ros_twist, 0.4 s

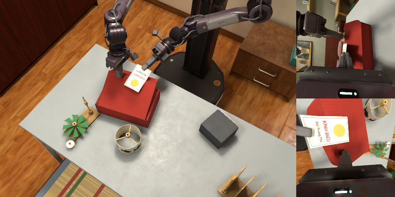R 581 -95 163, 20 9 -98, 98 2 21, 0. L 490 -22 162, 90 -28 -33, -34 0 -94, 0. Base. Camera 1103 429 1205, -41 -29 -87, -55 83 -2

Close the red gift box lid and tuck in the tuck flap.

right_twist: {linear: {x: 0.000, y: 0.000, z: 0.000}, angular: {x: 0.00, y: 0.00, z: 0.00}}
right_gripper: {position: 0.000}
left_twist: {linear: {x: 0.010, y: 0.001, z: 0.051}, angular: {x: 0.00, y: 0.00, z: 0.00}}
left_gripper: {position: 0.000}
cmd_vel: {linear: {x: 0.000, y: 0.000}, angular: {z: 0.000}}
